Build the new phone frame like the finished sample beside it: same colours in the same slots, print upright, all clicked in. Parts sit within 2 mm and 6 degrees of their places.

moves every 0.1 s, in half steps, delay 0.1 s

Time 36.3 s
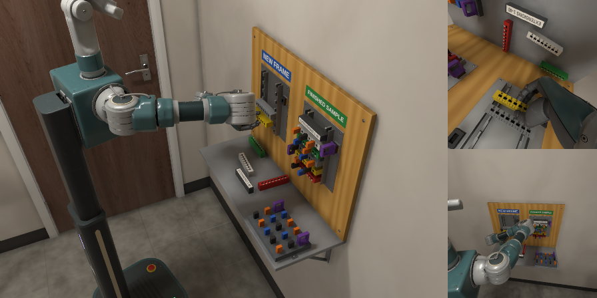C538 R528718570598482506518598498016t515529624i524561625m506561625r490542557l478542551e507667506

hold
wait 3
R503500503502504500500
R508500506504506499500
R508500508
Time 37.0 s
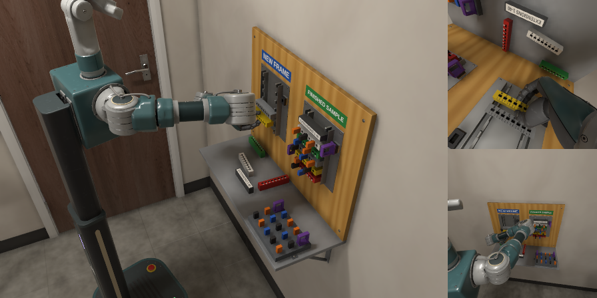C538 R529718570598482504518598499016t515529624i524561625m506561625r490542557l478542551e507668507

R505500505
R505500503
R505498503
R503498503
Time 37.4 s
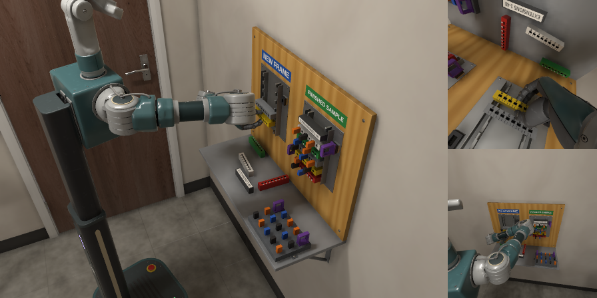C538 R531718571598482503518598500016t515529624i524561625m506561625r490542557l478542551e507668507

R503498503
hold
hold
R500498502t500516495i499492497m500492496r500501500
